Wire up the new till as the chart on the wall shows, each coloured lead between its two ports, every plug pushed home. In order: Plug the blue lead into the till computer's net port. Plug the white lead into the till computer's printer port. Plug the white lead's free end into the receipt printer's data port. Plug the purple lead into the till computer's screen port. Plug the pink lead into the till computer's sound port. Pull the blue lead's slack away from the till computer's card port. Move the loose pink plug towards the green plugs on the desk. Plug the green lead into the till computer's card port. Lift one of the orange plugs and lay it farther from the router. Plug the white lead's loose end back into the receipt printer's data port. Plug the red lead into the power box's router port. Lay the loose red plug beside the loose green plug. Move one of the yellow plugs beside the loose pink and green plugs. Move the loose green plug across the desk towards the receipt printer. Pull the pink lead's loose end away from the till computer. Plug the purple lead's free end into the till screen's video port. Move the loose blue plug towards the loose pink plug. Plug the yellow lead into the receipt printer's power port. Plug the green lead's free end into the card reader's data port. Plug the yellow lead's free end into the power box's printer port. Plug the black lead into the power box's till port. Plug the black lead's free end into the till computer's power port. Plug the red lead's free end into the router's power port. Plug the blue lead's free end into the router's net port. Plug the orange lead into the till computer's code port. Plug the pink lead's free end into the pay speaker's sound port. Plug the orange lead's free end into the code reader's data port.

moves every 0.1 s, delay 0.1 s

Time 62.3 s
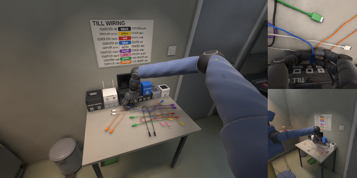C533 R488667437481598511407486466007t500484658i515512659m485514660e594546380 E483532

R496500507506500495500
R496500509508500493500
R495500510508500494500
R496500509507500495500
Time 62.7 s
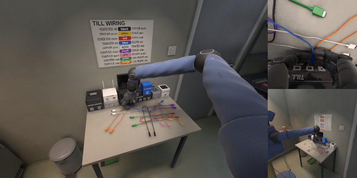C533 R487667441488597520406496465007t500484658i515512659m485514660e588544382 E483532

R497500508
R497499507
R498498504
R498498501
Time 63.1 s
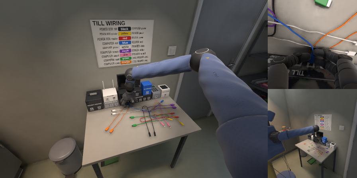C533 R486668445492597524406501465007t500484658i515512659m485514660e585544382 E483532

R499498500
hold
hold
hold
R498499502
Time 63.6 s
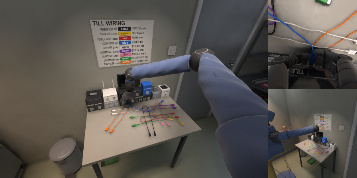C533 R486668445492597525406501465007t500484658i515512659m485514660e584544382 E483532

R497498505
R497498506
R497497508e492501502
Re494499501
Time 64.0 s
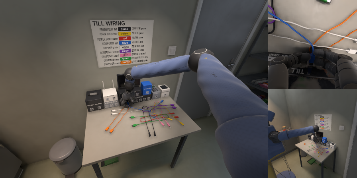C533 R485668447492597524406501465007t500484658i515512659m485515660e583544383 E483532

R497497508
hold
hold
R497497508
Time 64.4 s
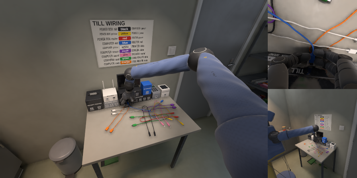C533 R485668447492597525406501465007t500484658i515512659m485515660e582543384 E483532

hold
R497497507
R497496507
hold
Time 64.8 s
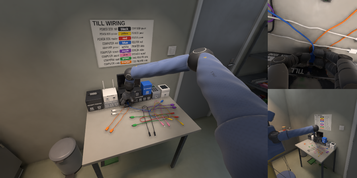C533 R485668447492597525406501465007t500484658i515512659m485515660e582544384 E483532

hold
hold
hold
hold
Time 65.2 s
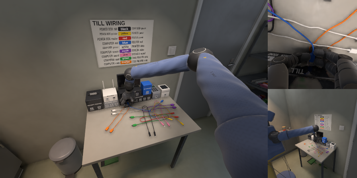C533 R485668448492597524406501465007t500484659i515512659m485515660e582544383 E483532

R497495502
R497496502
hold
hold
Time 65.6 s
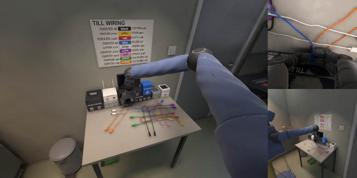C533 R485668448492597524406501465007t500484659i515512659m485514660e582544383 E483532

hold
hold
hold
R497497504
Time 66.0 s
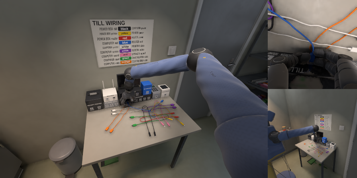C533 R485668448492597524406501465007t500484659i515512659m485514660e582544383 E483532

R497497506
hold
hold
hold
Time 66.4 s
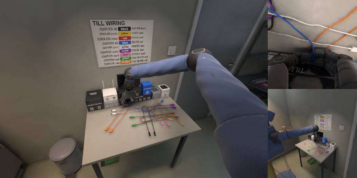C533 R485668449492597524406501465007t500484658i515512659m485514660e581544384 E483532

hold
hold
hold
hold
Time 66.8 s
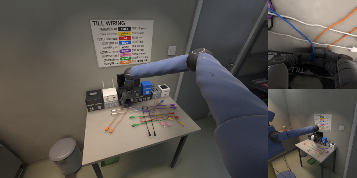C533 R485668449492597524406501465007t500484658i515512659m485514660e581544384 E483532

R497497506
R496498507
hold
hold
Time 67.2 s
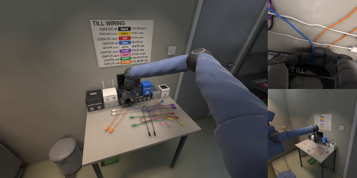C533 R484669450492597524406501465007t500484658i515512659m485514660e581544384 E483532

hold
hold
hold
R497497508
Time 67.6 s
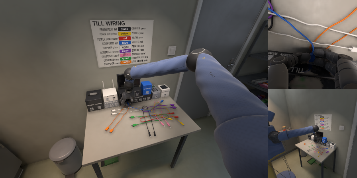C533 R484669450492597524406501465007t500484658i515512659m485514660e581544384 E483532

R497496509
R497497507
hold
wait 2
R498497503
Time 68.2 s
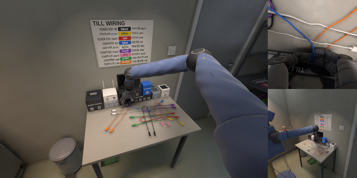C533 R484668450492597524407501464007t500484658i515512659m485514660e581544384 E483532

R499497500m500487494
Rt500509494i500494497m500492496
Rt500501498i500503500m500500499
Rt500494500i500508501m500506500
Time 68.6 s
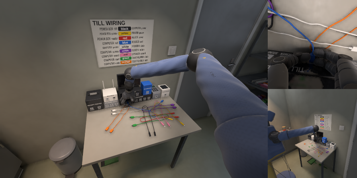C533 R485668449492597524406501465008t500483658i515512659m485515660e582544383 E483532

Rt500494500i500509501m500507500
Rt500494501i500509502m500507501
Ri500504501m500506501
R498497499t500499500i500501500
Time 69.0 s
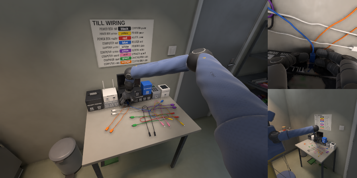C533 R485668449492597525406501465022t500477659i515522660m485520659e582544383 E483532

Rt500501500i500499500m500505502
Rt500501500
R499498498
R500497496497502499500
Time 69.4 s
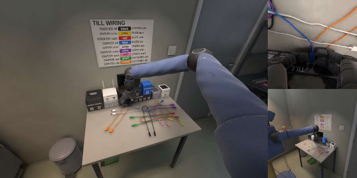C533 R485668449491597525406501465022t500477659i515521660m485523660e582544383 E483532

R500497494494504498500m500501501
R500497494492505497500m500498500
R500497494492505497500m500497499
R500497496495504498500
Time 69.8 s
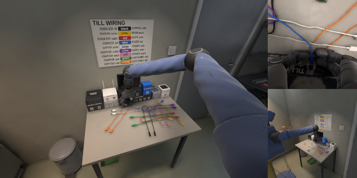C533 R485667447496599515404500471022t500477659i515521660m485523661e577544384 E483532

R500498497
hold
hold
Rt500505500i500495500m500495500
hold
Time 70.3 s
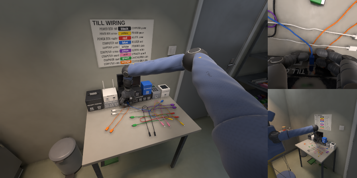C533 R485667446496599514404500473020t500478659i515520660m485521660e576544384 E483532

Ri500495500m500495500
Rt500498500i500495500m500495500
Ri500495500m500495500
Ri500495500m500500499
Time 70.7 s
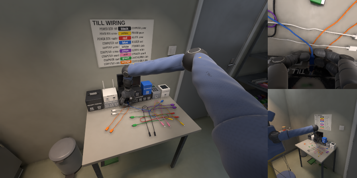C533 R485667446497599514404500473012t500479659i515514660m485515661e576544384 E483532

Ri500495500m500501500
Ri500495500
Rt500504499i500499499m500497499
Rt500510496i500496497m500492497
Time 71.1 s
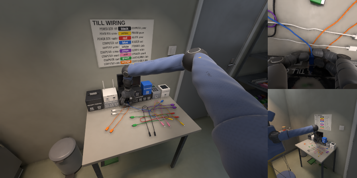C533 R485667446497599514404500473010t500479659i515509660m485516660e576544384 E483532

Rt500514493i500492495m500488495
Rt500515492i500490495m500487494
hold
Rm500487494
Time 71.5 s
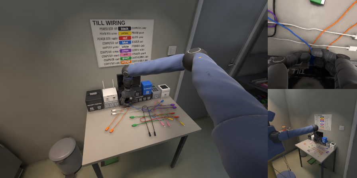C533 R485667446497599514404500473004t500484658i515507659m485515660e576544384 E483532

Rt500514492i500491495m500486493
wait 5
R499500499
hold
hold
R499499501
R499498502
R498498504
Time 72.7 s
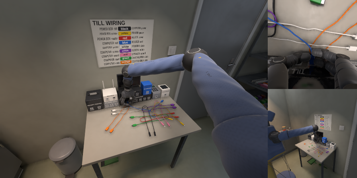C533 R485667447497599514404500473004t500484658i515507659m485515660e576544384 E483532

R498498505
hold
hold
R499498501500500500500t500512493i500493495m500488494
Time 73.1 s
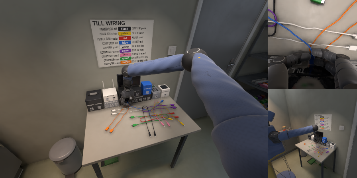C533 R485667447497599514404500473004t500484658i515507659m485515660e575544385 E483532

R500498499t500505497i500501499m500495497
R500498498t500497500i500510501m500503499
Rt500494501i500513501m500506500
R500496496t500494501i500513501m500506500
R501493494t500495501i500507501
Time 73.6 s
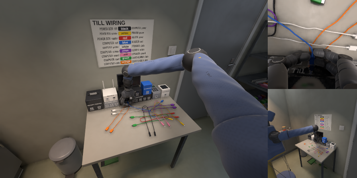C533 R485667447497599514404500473015t500480658i515517660m485518660e576544384 E483532

R502488489t500499500i500502500m500501500e506492498
R503484485500499500500
R501480481500494500500
R498479479500488500500
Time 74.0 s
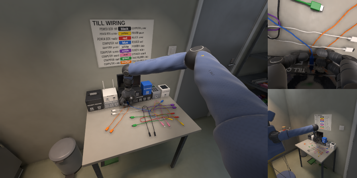C533 R486663442496599514404500471021t500478659i515521660m485521660e581540383 E483532

R490480478501478500500
R482483479501468501500
R477487482501460501500e497490499
R475491484500456502500e495489499
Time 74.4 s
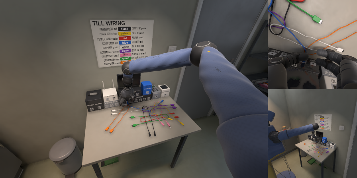C533 R481656434491599513421501438020t500478659i515521660m485521660e582534382 E483532

R475494486500455502500e491491500
R475496486500454503500e488494501
R475496487500456503500
R474495487500458503500
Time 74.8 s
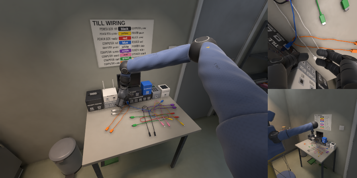C533 R470654428482598504476500403020t500478659i515521660m485521660e577529382 E483532

R474495485500466502500
R477495486500475501500
R482495490500484501500
R489496494500492501500e489497501
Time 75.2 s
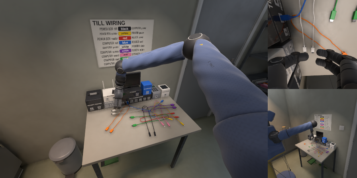C533 R460652423480598496521500402020t500478659i515521660m485521660e569527382 E483532

R495497496
hold
hold
hold
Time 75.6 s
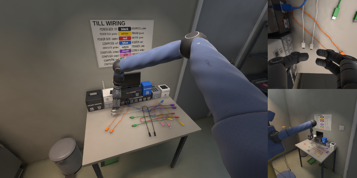C533 R458652422480598495525500403020t500478659i515521660m485521660e568526382 E483532

R499499499
hold
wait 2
R498504498502500498500
R495511498504501496500
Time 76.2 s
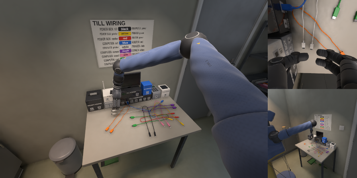C533 R458653422481598496525501403020t500478659i515521660m485521660e567526383 E483532

R490522497507503494500
R488530496510504492500
R488533496510505491500
R490529497509504492500
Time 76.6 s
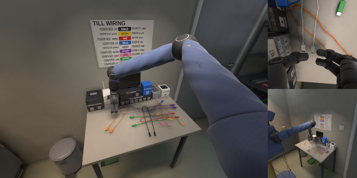C533 R454664421491599507520509402020t500478659i515521660m485521660e555530384 E483532

R494523498506502495500e473511502
R498518497503501498500
R500511498
R500507496
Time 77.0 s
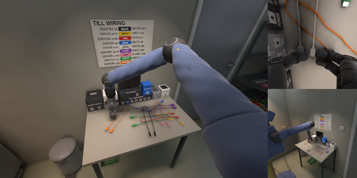C533 R453673421496599513518513403020t500478659i515521660m485521660e548533385 E483532

R500503494499500500500
R500500491498500501500
R502497488497500502500
R503497485495500502500
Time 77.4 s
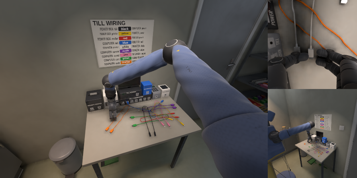C533 R454674418494599510518511402020t500478659i515521660m485521660e550534385 E483532

R505497487493499503500
R506498490492499504500
R510499495493500503500
R511500498494500502500
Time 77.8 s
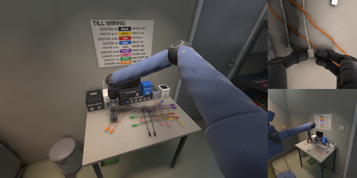C533 R457673414490599500519502402020t500478659i515521660m485521660e557536385 E483532

R507500500
R504500500
hold
R500499499
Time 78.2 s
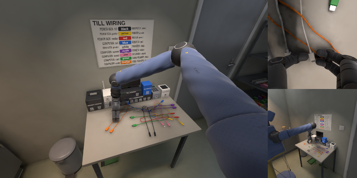C533 R459674414489599497519500402020t500478659i515521660m485521660e560537385 E483532

hold
hold
hold
hold
R502498501500490501500e498498500
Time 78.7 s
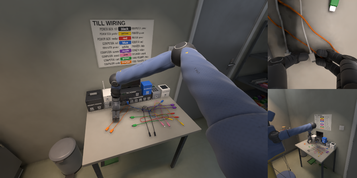C533 R459674414489599497519500402020t500478659i515521660m485521660e560537385 E483532

R504498502500480501500
R505498503500478501500
R504499502500481501500t500505500i500496500m500496500
R502499501500488500500t500506500i500495500m500495500
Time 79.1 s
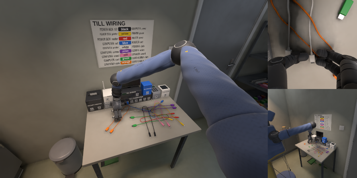C533 R461674415489599494543500410020t500478659i515521660m485521660e559535385 E483532

Ri500495500m500495500
Rt500504500i500495500m500495500
Rt500498500i500495500m500500499
Ri500495500m500500499
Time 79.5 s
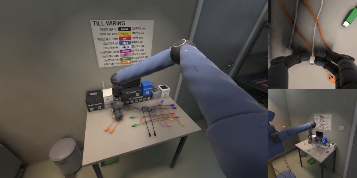C533 R461674415489599494550500413010t500483659i515515660m485516661e559534385 E483532

Ri500495500m500501500
Ri500495500
Rt500501500i500500499m500500501
Rt500504499i500499499m500498499
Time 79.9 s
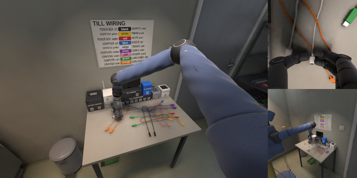C533 R461674415489599494549500413009t500481659i515509660m485517660e559534385 E483532

Rt500506498i500498498m500496498
Ri500498499
Rt500503498
Rt500503498
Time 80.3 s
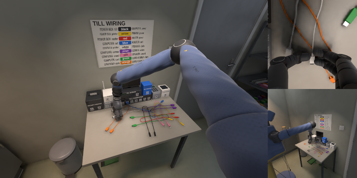C533 R461674415489599494549500413007t500484658i515510660m485516660e559534385 E483532

Rt500504498i500497498m500496498
Rm500495498
hold
Rt500505497i500496498
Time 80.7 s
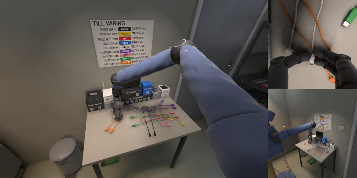C533 R461674415489599494549500413006t500484658i515509659m485516660e559534385 E483532

R500496499t500506497m500494498
R499493499
R498487498500502500500t500507497i500495498m500493497e500495499
R495482495500504500500m500492496e500491498
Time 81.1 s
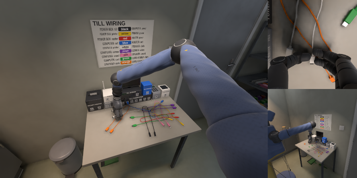C533 R461673415489599494549500413006t500484658i515509659m485516661e559533385 E483532

R489479491501511500500t500508496i500494497
R483481487500518500500i500494497m500491496
R480490484500522499500t500509495i500493496
R479500484500523499500t500510495m500490495
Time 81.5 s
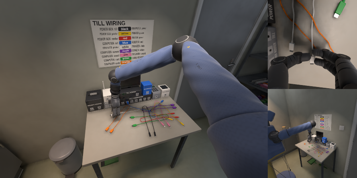C533 R456665412488599496531500405005t500484658i515508660m485516661e558531384 E483532

R482510487500518500500i500493496m500489495
R488515490500512500500t500511494i500492496
R493515494m500488494e492511502
R497513496t500512493i500491495
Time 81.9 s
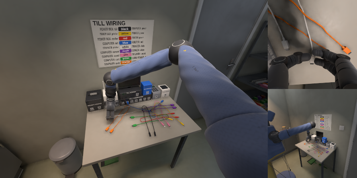C533 R450670407488599499509500400005t500485659i515508660m485516661e555536386 E483532

R499508498m500487494
R500504499
Rt500513492i500490494m500486493
R499499499500501500500
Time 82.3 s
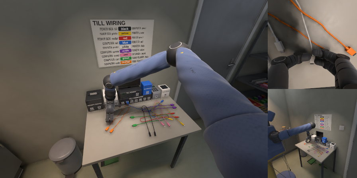C533 R449673407488599499509500400004t500485659i515507660m485516662e554537386 E483532

Rt500515491m500485492
hold
hold
Ri500489494m500484492
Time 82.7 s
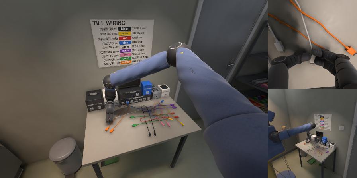C533 R449673407488599499508500400004t500485659i515507660m485516662e554538386 E483532

hold
hold
hold
hold
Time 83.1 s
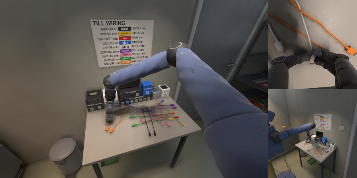C533 R449673407488599499508500400004t500485659i515506660m485516662e554538386 E483532

Rt500512493i500492495m500487493
Rt500509495i500495497m500490495
Rm500489494
Rt500509495i500499500m500487494
